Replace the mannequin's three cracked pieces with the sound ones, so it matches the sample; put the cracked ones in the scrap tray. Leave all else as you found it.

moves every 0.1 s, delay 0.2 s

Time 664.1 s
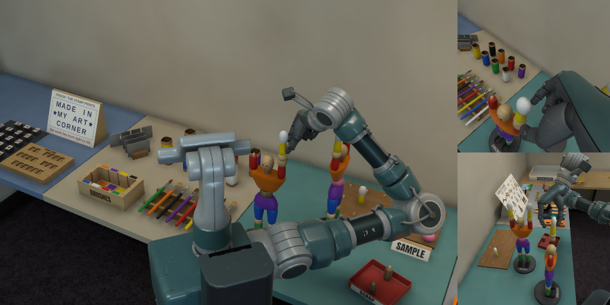C534 R539696552459591507516500599022t515522624i515573625m506543574r490540566l479539560e608711500

R497506499
R494513499t500502500i500498500
R492517499t500504500i500497500l500500499
R491516500t500502500i499499500
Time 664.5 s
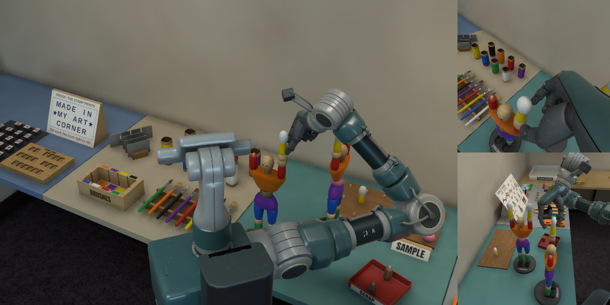C534 R539697552458591507517500599022t515522624i515573625m506543574r490540566l479539560e608712500

R493512500t500504500i500494500
R495507499t500504500i500495500
R498503499t500504500i500495500
Rt500504500i500495500l500500501
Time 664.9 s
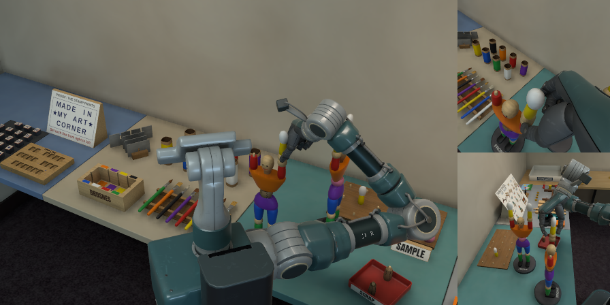C534 R536703552458591507517500599017t515525624i515570625m506543574r490540566l479539559e607717501

Rt500504500i500495500
Rt500502499i500497499
Rt501507498i501493498m500500497r500500498l500501498
Rt501508497i501492497r500500497l501500497
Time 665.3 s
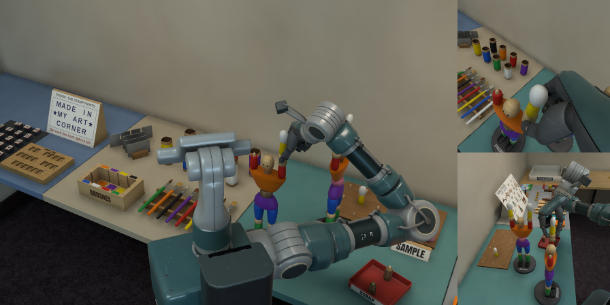C534 R536704552458591507517500599011t515528625i515565626m506543574r490540566l479539560e607718501

R499498498t500510498i501492498m500500497r500500497l501501497
R499495498m500500497r500500497l501501497
R499492499m500500497r500500497
R499488499t501508498m500500497r500500497l500500498
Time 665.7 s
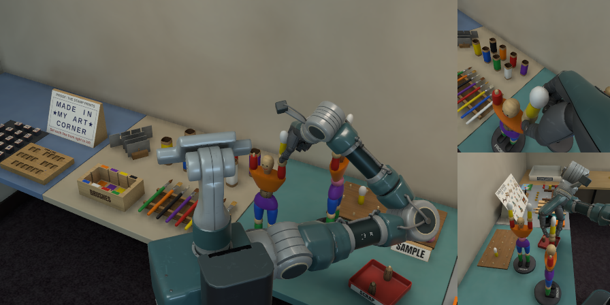C534 R536704552458591507517500599010t515529624i515564625m506543572r490540564l479539558e607718501

R498486499i501491498m500500497r500500497l500500498
R495487501
R491491504501500500500m500500497r500501497l500501498
R484497509
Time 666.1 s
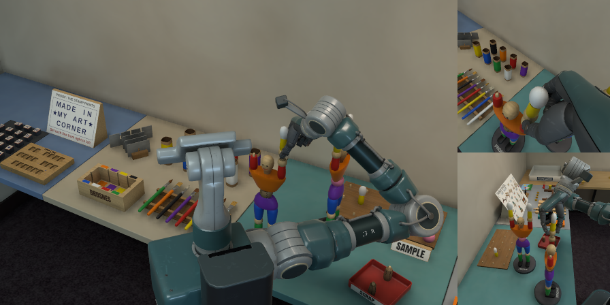C534 R536700552459591507517500599010t515529624i515564625m506544567r490540560l479540554e608712500

R479503514501500500500
R476510518t502509498i501492498m500501498r499501499l500501499
R477513517
R482513512
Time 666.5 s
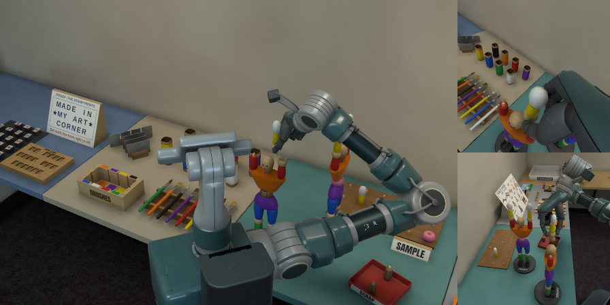C534 R530699556459591508516499599010t515529624i515564626m506544565r490541557l478541552e609700497

R488509506501500501500t501509498r500501499l500500499
R494505502
hold
hold
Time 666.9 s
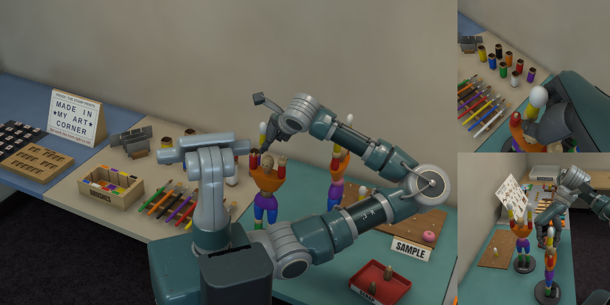C534 R523704562459591508516499599011t515529624i515564626m506545563r490542556l478542551e607690496

R499499498
hold
hold
R494500500499500499500
R488501501
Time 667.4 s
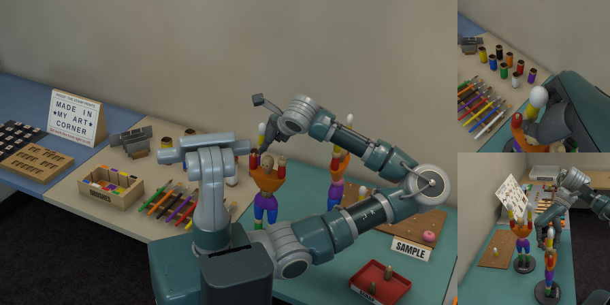C534 R523704562458590508516498599011t515529624i515564626m506545563r490543556l478542551e607690496

R486501501499500499500
R489501500499500500500
R493501500
R496502499
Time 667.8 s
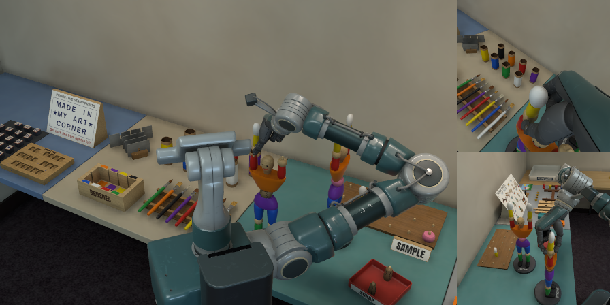C534 R519704562459591507516500599011t515529624i515564626m506545563r490543556l478542551e605683496

R498502499
R499502498
R499503499
R499503499
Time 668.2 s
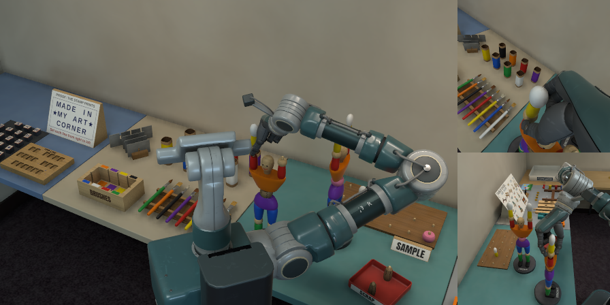C534 R517705563459591506516500599011t515529624i515564626m506545563r490543556l478542551e604681496

R499502499
R499501498
hold
hold
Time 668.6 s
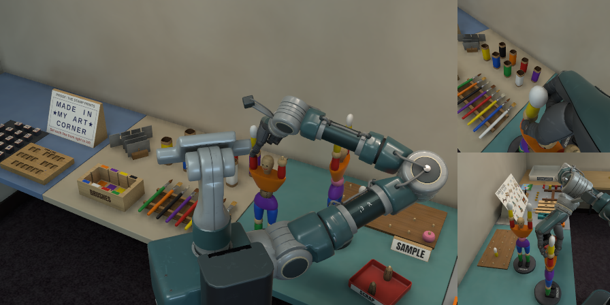C534 R517707563459591506516500599011t515529624i515564626m506545563r490543556l478542551e605682497

R499502499
R499505499t500506498i501494498
Rt500502500i500498500
Rt500499500i500501500
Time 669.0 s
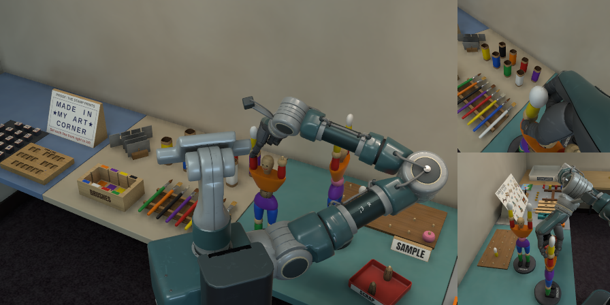C534 R517707563459591507516500599011t515529624i515564626m506545563r490543556l478542551e605682497

Rt500499500i500501500
Rt500498500i500502500
Rt500498500i500502500
Rt500495500i500505500m500500502r500499502l500499501
Rt500495500i500506500r500497503
Rm500498507r500499505l501498505
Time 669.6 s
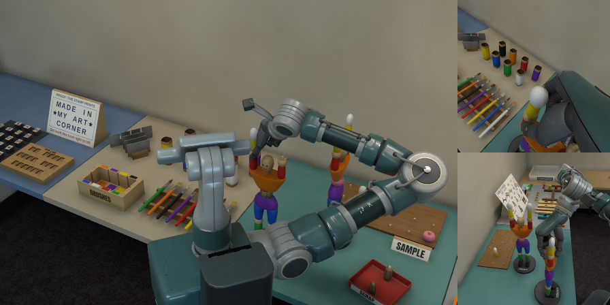C534 R517708563459591506516500599015t515526624i515567626m506545563r490543556l478542551e605683497

Ri500502500m500498508r500499504l501499504
Rm500500507l501499506
Rm500500502r500500502
Rm500501502r500500502l501499503
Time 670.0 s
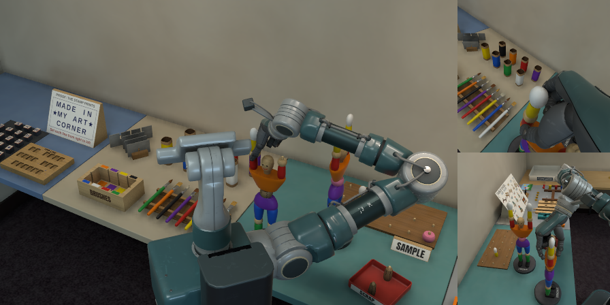C534 R517708563459591507516500599021t515522624i515573626m506543570r490541561l478540555e605683497

Rr500500502l500500502
Rr500500502
Rm500500501r500500502
Rr500500502
R500499498
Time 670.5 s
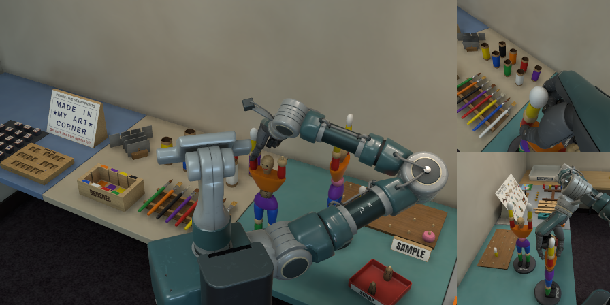C534 R517708563459591506516500599022t515521624i515573626m506544574r490540564l478539560e605683497

R501496498
R503492498
R505486498
R506483498e503507500
R506484498e503507500
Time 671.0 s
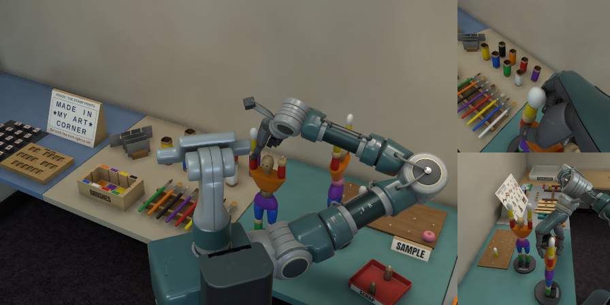C534 R518707562459591507516500599022t515521624i515573626m506543574r490540566l478539560e605683497

R505488498
R502493498
R500496498
hold
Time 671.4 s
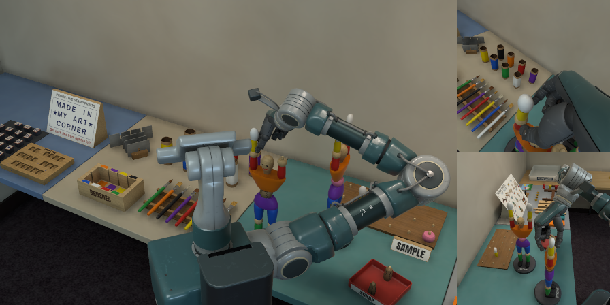C534 R521701562459591506516500599022t515521624i515573626m506543574r490540566l478539560e606684496

hold
hold
Rt500496501i500504501m500500505r500500501
Rt500486501i501515501m499502519r500499514l501498505
Rt500475500i501524500m497522541r498511539l501500525
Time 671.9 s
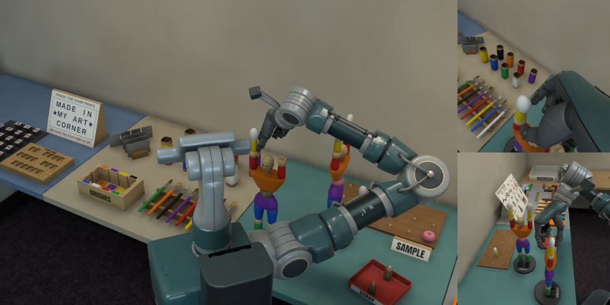C534 R521700562459591506516500599022t515521624i515573626m506543574r490540566l478539560e606684496

Rt500473498i504523499m496555544r497545552l497524545
Rt500480497i505517497m499552527r497561538l492559537
Rm501534507r500547514l493561514
Rm501517500r501524500l497536497
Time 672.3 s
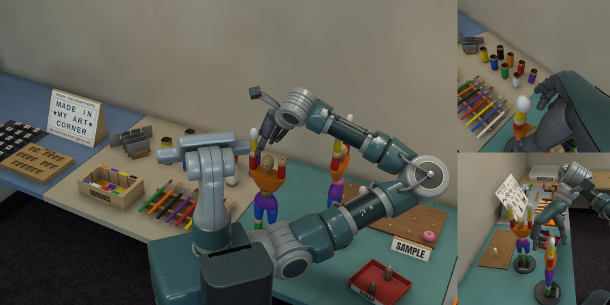C534 R521700562459591506516500599082t515494625i518600626m503580624r487567618l477551600e606684496

Ri501503499r500512498l500512495
Rr500507499l500505497
hold
hold
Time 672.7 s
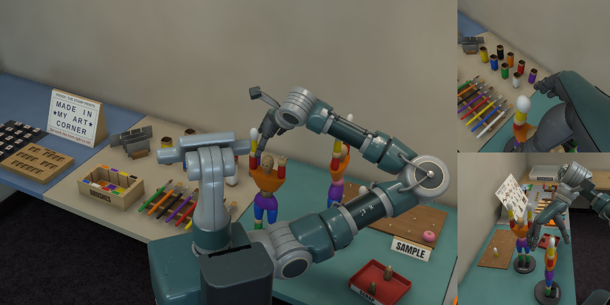C534 R521700562459591506516500599096t515488623i521604625m504606626r488605622l472600604e606684496

Rl499504498
Rt500508502i500498501m500497500r500497500l500496502
R503496497500502498500t500514502i500492501m500492500r500491500l500491504
R506493495499504495500t500516501i500489500m500489500r500489500
R510495492497508490500t500511500i500490500m500489500r500489500l500493503
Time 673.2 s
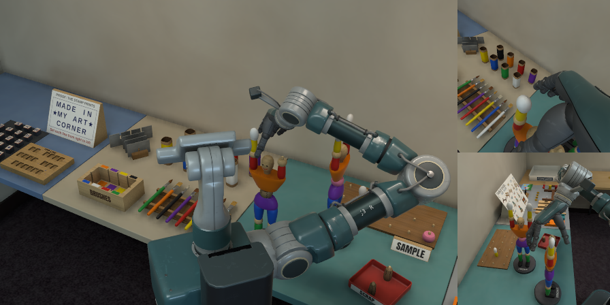C534 R521700562459591506517500599096t515492624i521602625m504604626r488605622l472599605e606684496

R511502490495511487500t500508500i500491500m500489500r500489500l500493502
R506508490495512485500t500505500i500496500m500489500r500490500
R500513491495512485500i500497500m500495500r500496500
R496516493495512485500i500497500m500497500r500497500
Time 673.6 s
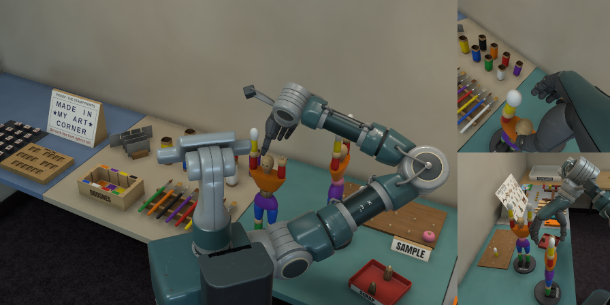C534 R526700559473596506529502596067t515507625i521588626m504590626r488590622l473588609e603676494

R496518495495512485500t500502500i500500499
R497520498495510487500t500506500i500498500m500498500
R498519499496508490500t500499500i500501500m500499500
R500513499498505494500t500498500i500498500
